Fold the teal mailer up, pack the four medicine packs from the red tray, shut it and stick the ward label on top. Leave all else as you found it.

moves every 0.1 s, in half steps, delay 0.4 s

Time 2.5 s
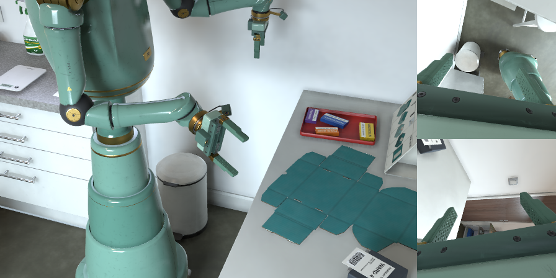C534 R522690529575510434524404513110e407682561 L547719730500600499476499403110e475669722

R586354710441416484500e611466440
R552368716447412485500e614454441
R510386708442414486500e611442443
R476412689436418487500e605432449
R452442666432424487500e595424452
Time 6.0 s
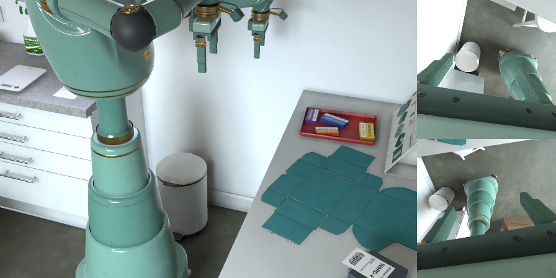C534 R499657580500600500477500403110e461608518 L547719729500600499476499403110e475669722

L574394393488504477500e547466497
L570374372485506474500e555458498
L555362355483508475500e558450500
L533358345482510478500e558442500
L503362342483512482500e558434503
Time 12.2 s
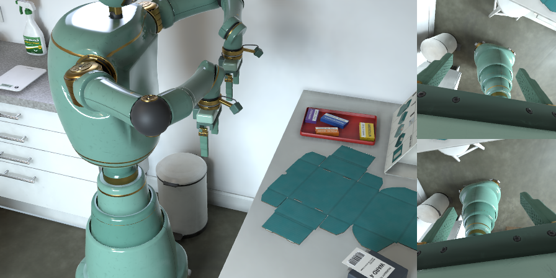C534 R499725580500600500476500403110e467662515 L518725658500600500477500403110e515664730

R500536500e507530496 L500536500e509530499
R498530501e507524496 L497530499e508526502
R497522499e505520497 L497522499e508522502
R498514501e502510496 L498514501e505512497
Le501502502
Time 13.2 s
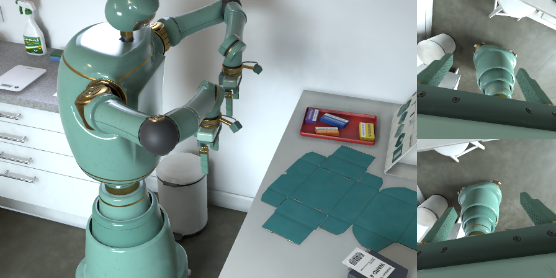C534 R499738580500600500476500403110e470672515 L517738658500600500477500403110e518675730

B501501500
B504502499
R500500500 B508503497
B511504496
B514506495
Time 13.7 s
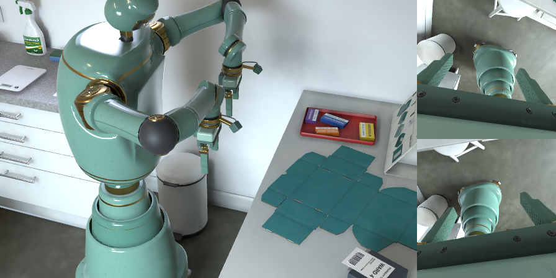C534 R499738580499600500476500403110e470672515 L517738658500600500477500403110e518675730

B518508494
B521509493
B523510492
B524510491
B526511491
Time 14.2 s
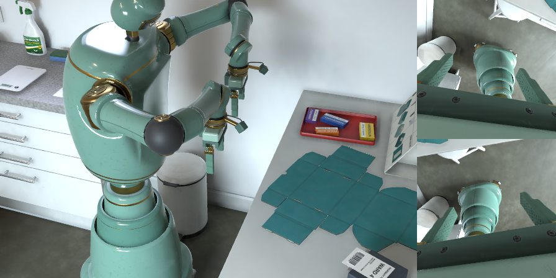C534 R504738580500600500475500403110e475672515 L524738657500600500475500403110e526675730

B528512491
B528512491
L500500500 B528512491
B527511491
B526511491
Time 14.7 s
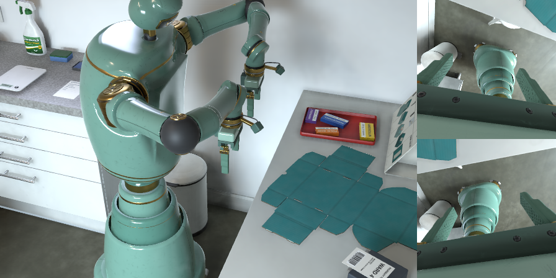C534 R517738579500600500472500404110e485672515 L539738656500600500472500404110e543675729

B524510491
B522509492
B519508493
B516507495
B514506496
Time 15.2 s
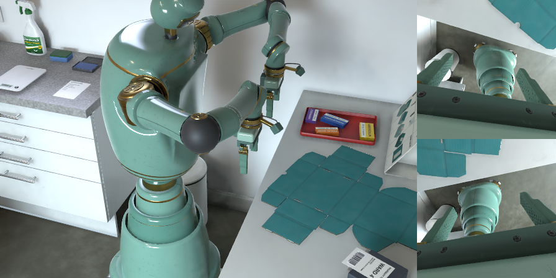C534 R530739579499600500469500405110e496672516 L555739655500600500469500405110e561675727

B510505497
B506503497
hold
hold
hold
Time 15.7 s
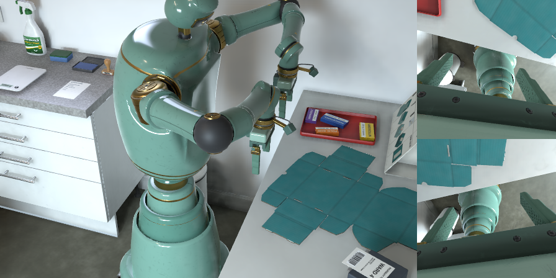C534 R538739578499600500467500406110e503672516 L564739654500600500467500406110e571675725

hold
hold
Re502528496
Re501552490
Re502564492
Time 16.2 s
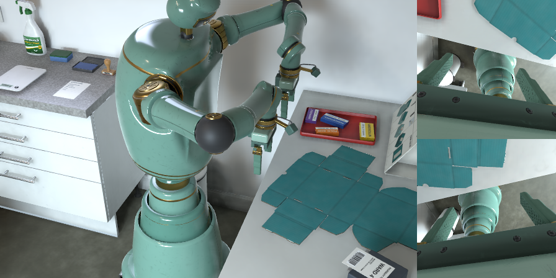C534 R538739578499600500467500406110e503672516 L564739653500600500467500406110e572675725

Re505568497
Re504568500
Re505566504
Re504560507
R497502499e504542507
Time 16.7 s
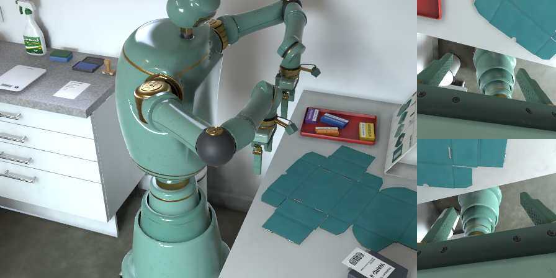C534 R538738578499600500467500406110e503684514 L564739653500600500467500406110e572675725

Re502518503
hold
hold
hold
Le502514499
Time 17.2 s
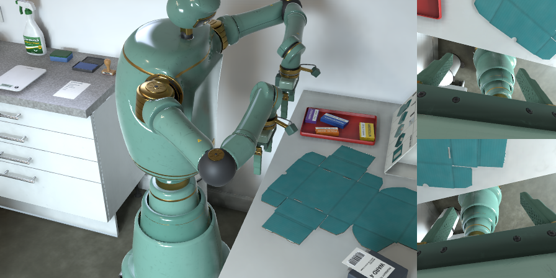C534 R538739578500600500467500406110e504697515 L564739653500600500467500406110e572676725

Le504536502
Le505554504
Le504560500
L498500501e503560493
L498500501e501558495
Le499554491
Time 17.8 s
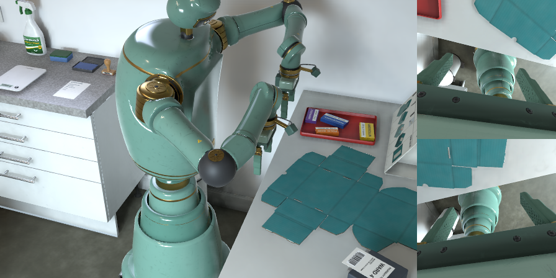C534 R538739578500600500467500406110e504697515 L564738653500600500467500406110e573682725

hold
Le500516496
hold
hold
hold
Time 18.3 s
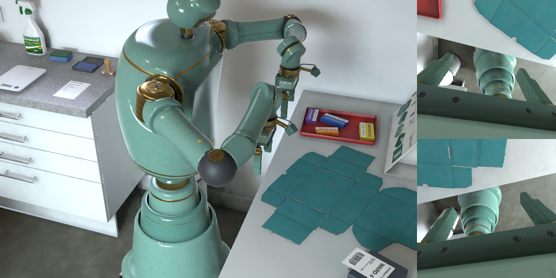C534 R538739578500600500467500406110e504697515 L564738653500600500467500406110e573695725

R526534501507508496460 L534528487495506503460
R554570500515518491460 L569556475488514507460
R567588499519522489460 L585572470485518509460
R569586498521520488460e474596518 L585570470484516508460e484578484
R566586500520520486460 L583570471484516508460e485574474
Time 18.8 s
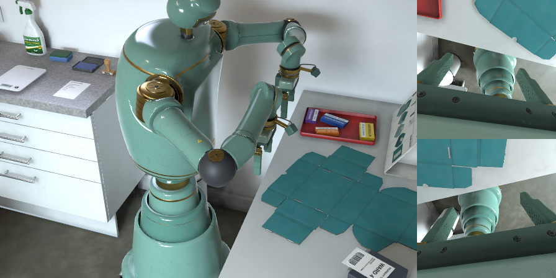C534 R538739578500600500466500406109e504699515 L565739653500600499466500406109e573698724

R566588500520522486471 L585572470484516508465e487566466
R564586499518520487500 L585570470483516506500e490556457
R563586500518518487500 L584570469483516506500e493550446
R555582498512514488500 L581570468484516505500
R543578498507510491500 L577572468484516505500
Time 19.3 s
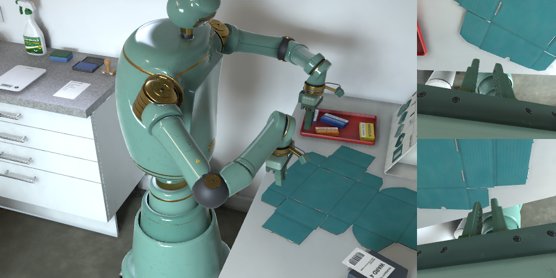C534 R556761578510598517450520415002e498722520 L587757645490599487454483413012e569717719

R528566500504504495500 L560574469488512503500
R514550501 L542574473492506502500
R504528500 L523564479
L511550487498502497500
L505530492
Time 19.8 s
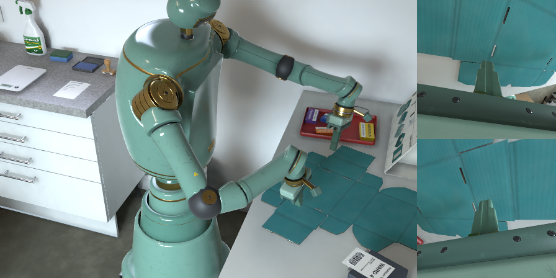C534 R570783578520594526442533425000e496735528 L608776637479595475444467424000e569727701

R500508500
L502510499
hold
L500510500502498499500
R493506500500496500500 L488508503502494499500
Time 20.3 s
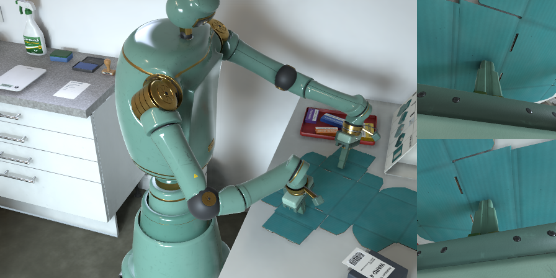C534 R571787578521594527443534425000e496737529 L612787633478594473442465426000e568729693

R485504498500492500500 L472506508500492500500
R479504496500490500500 L458504511500490500500
R477506497499490503500 L456506512500490500500
R478506499499490503500 L456508512501490502500
R478506499499490503500 L458508511499490503500
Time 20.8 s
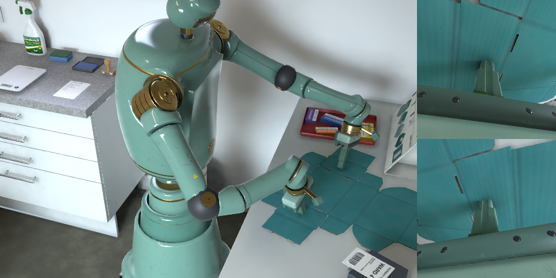C534 R570787578521594528445535424000e495736528 L610787633480594472444466424000e567730697

R478506499501490502500 L456508512499490503500
R478506499501490502500 L456508512501492502500
R478506499498490501500 L455508511501492502500
R478506502499490503500 L455508511501490502500
R478506502499490503500 L455508511500490504500
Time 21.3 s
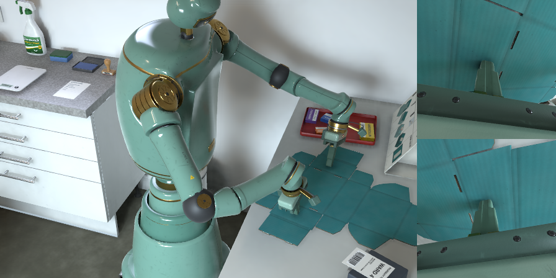C534 R565787577518594529452535419000e492736526 L600787636484594470452466419000e563734709

R478506502501490502500 L455508511500492504500
R479506501501488502500 L455508511501492502500
R479506501499488503500 L455508511501490502500
R479506501498490501500 L454508509501490502500
R479506501498490501500 L454508509501490502500
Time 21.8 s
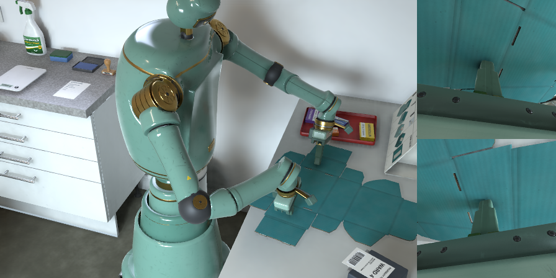C534 R561787577516594531459534415000e489735524 L590787639486594469459466416000e559736717

R479506501501490502500 L452508510499492503500e477512523
R479506501501490502500 L452508510500492504500
R479506501499490503500 L454508509501490502500
R479506503499490503500 L457510507501492502500
R485506502 L468510505
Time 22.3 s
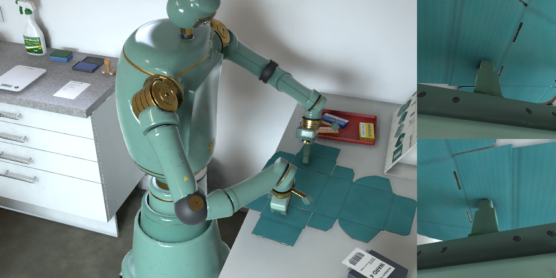C534 R556787577513594532468534412000e487735523 L580787641489594468466466412000e554737724

L483508503500498504500
L491508501
hold
R497502502497498499530
R494486506488488488500
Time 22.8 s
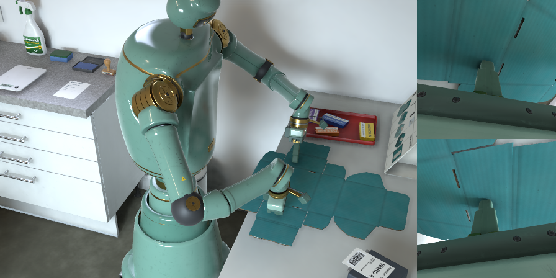C534 R553787577511594533473534410000e485734522 L572787643491594467472466410000e551738728

R489478502477478477500
R488476507470468465500
R487480513462462460500
R486484515460460456500
R489486513459458455500
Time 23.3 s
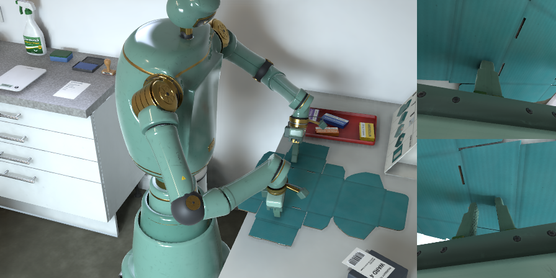C534 R552784578516595526483529406030e484734521 L572787643490594467472465410000e551738728

R487486513460458456500
R486486515460460456500
R482488517460460456500
R477492521458460457500
R470494525454462458500
